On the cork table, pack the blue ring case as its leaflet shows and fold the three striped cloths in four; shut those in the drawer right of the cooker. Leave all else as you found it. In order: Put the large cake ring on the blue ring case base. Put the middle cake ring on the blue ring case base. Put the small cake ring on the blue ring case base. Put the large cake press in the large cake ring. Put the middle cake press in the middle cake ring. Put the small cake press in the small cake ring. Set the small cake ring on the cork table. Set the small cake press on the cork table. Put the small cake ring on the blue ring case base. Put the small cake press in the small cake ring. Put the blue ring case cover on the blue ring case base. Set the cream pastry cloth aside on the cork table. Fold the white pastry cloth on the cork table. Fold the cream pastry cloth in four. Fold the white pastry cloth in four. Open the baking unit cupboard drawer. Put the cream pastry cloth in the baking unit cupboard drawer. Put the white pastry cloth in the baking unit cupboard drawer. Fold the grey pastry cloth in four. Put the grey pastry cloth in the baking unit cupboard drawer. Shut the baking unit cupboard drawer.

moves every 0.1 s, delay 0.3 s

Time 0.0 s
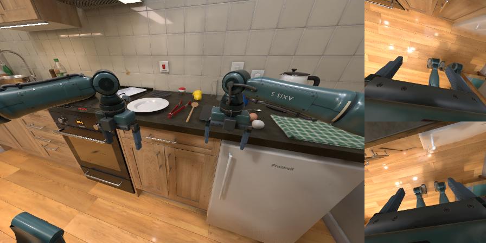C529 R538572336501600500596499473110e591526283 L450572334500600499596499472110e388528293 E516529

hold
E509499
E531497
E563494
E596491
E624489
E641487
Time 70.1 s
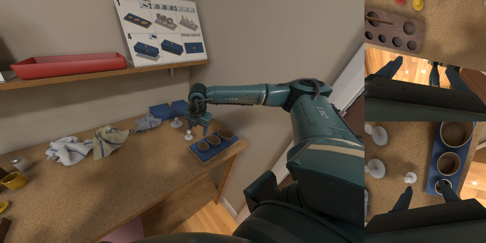C536 R519596365509597524586504450064e586536328 L387569262501600500585499552110e375525188 E468536

R490498516503483500497
R490498517503483499500
R489498517504483499500
R489498516504483500500
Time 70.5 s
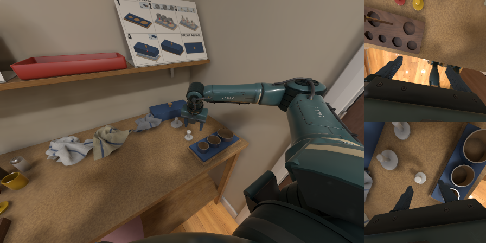C536 R514596372503595530596505474061e584536329 L387569262501600500585499552110e375525188 E468536

R490498516503483500500e495496502
R489498516503482499500
R489498516504482499496
R489498515504483499500
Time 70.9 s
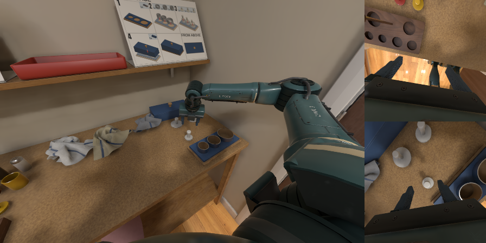C536 R510595378496594534600505497061e582536330 L387569262501600500585499552110e375525188 E468536

R490498516503483499500
R489498516503483500500
R489499515503483500500
R490500515504483499500
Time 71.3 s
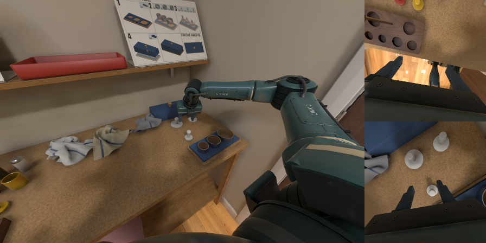C536 R505594386488592536597503526057e579535332 L387569262501600500585499552110e375525188 E468536

R490501515504484499500
R491504513502489500497
R492507512
R493509512
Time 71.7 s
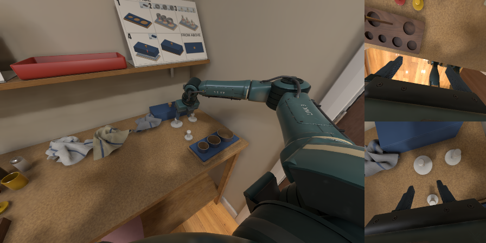C536 R501594391480591536589501547057e577536333 L387569262501600500585499552110e375525188 E468536

R493511512
R494511511
R494509509
R496506506
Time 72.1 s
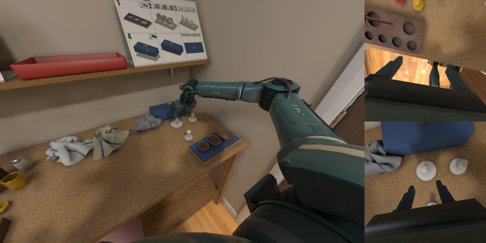C536 R497598397478591536585500552054e572538335 L387569262501600500585499552110e375525188 E468536

R498503504
hold
hold
hold
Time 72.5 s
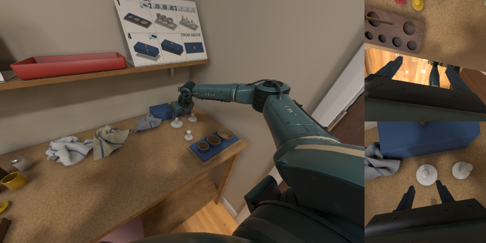C536 R495601400478591536585500552054e568539336 L387569262501600500585499552110e375525188 E468536

R498505505
R496508509
R495510511
R496509512
R496510511
